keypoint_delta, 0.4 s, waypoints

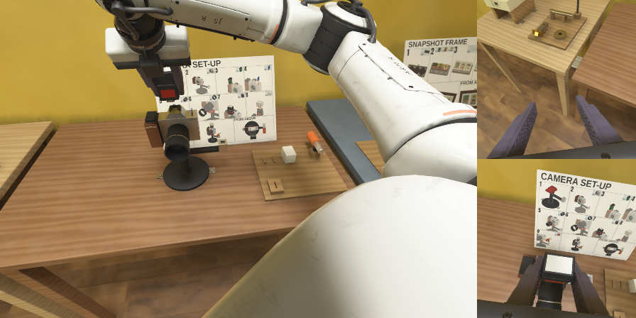R -161 248 494, -8 82 57, 99 0 14, 43. L -572 363 34, -47 74 48, 72 0 70, 69. Base. Head -44 44. Camera 556, 0 69 72, 100 0 0

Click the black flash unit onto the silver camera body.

R502514500507498502487499500 L499500499501499501501500501 B500500500
